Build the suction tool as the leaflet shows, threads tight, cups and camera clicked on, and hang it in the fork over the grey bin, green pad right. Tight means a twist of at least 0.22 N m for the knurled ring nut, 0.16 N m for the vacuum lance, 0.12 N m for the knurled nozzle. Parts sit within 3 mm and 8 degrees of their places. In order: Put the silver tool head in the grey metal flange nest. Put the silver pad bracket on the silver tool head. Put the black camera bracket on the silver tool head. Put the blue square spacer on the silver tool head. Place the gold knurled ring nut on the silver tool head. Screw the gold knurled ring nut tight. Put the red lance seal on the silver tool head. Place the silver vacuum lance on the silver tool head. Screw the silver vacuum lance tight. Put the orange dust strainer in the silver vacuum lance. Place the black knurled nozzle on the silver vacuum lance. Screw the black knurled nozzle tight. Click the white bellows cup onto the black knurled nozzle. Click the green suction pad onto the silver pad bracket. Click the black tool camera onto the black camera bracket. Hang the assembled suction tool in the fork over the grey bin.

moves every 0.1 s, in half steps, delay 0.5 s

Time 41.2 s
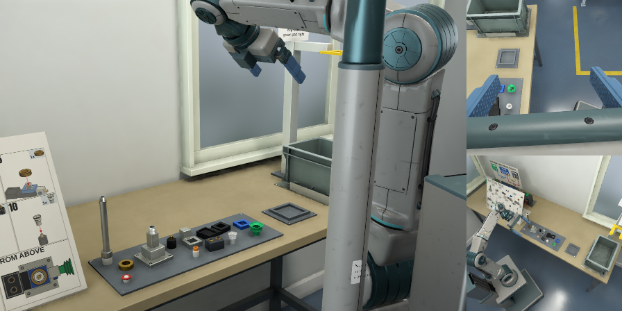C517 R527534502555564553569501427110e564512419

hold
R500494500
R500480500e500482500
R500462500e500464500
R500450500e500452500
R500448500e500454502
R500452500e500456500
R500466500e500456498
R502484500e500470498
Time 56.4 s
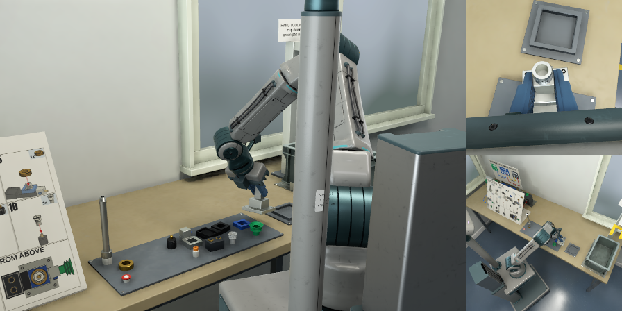C517 R529631586547575547575495434022e557527526

hold
hold
R500498500
hold
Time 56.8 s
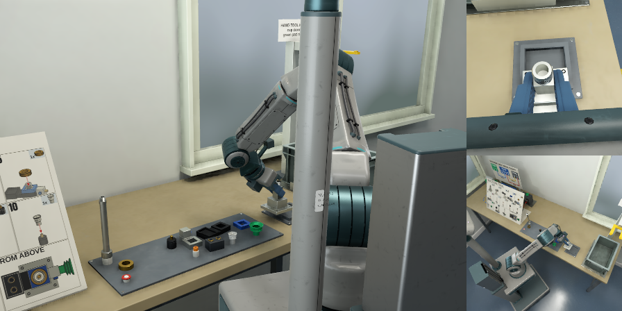C517 R540635594558567546562499422022e557533531

R503500503
R510500509
R524502518
R538506530
R540508530
R531508524
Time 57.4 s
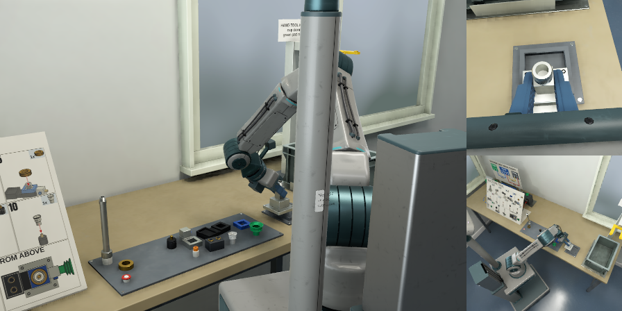C517 R541635595559567546562499422022e557534532

R518508512502500500500e515510508
R507506506
R501508502
R500510500
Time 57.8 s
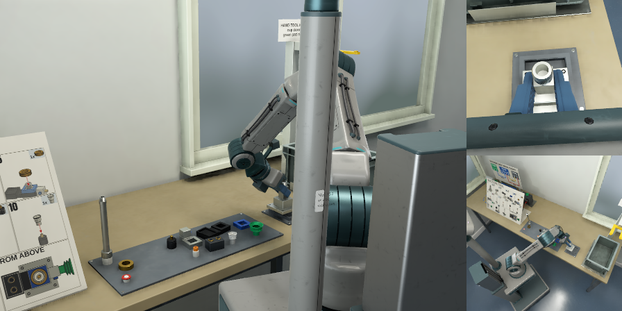C517 R546636599559567546562499421022e559535533

R499512498
R500512498
R500512500
hold
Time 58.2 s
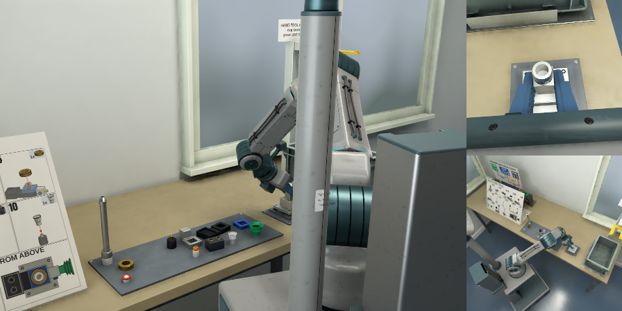C517 R549638602559567546562500421022e561537534

hold
R500500500500500500514
hold
hold
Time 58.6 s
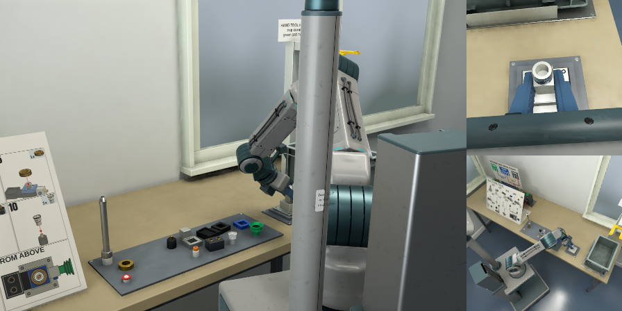C517 R549641601559567546562500421022e561538535

hold
hold
hold
R497490497
